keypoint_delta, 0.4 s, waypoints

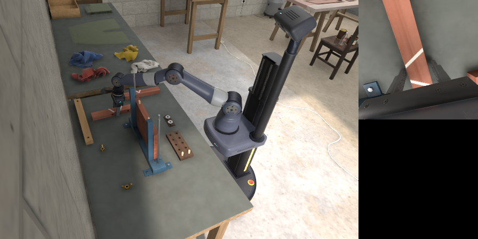R -330 1009 1185, -16 99 -7, -44 0 90, 61. Base. Camera 1789, 5 67 75, 100 -7 0

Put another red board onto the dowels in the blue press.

R500501500483500537518500465 B500500500
